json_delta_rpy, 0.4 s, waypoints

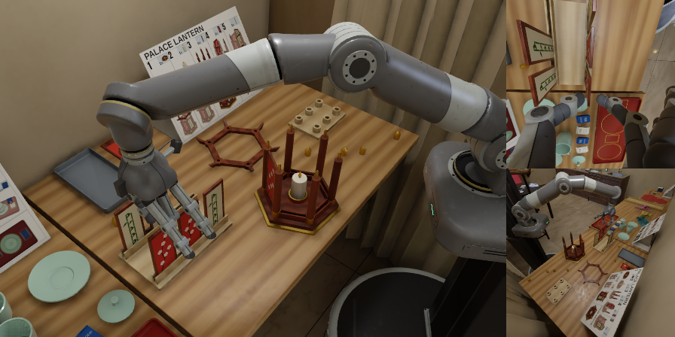R 741 209 205, -8 4 -100, -87 49 9, 20, tips 0 -23 176, 30 125 157, 0 20 178, -30 125 157. Base. Camera 457 806 969, 10 -71 -69, -99 -16 2

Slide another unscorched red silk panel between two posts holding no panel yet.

{"arm": {"position": {"x": 0.1, "y": -1.6, "z": -28.3}, "rotation": {"roll": 0.1, "pitch": -0.2, "yaw": -0.3}, "thumb": {"thumb_x": 0.0, "thumb_y": -0.1, "thumb_z": 0.0}, "index": {"index_x": 0.0, "index_y": 0.1, "index_z": -0.1}, "middle": {"middle_x": 0.0, "middle_y": 0.1, "middle_z": 0.0}, "ring": {"ring_x": 0.0, "ring_y": -0.7, "ring_z": 0.7}}}
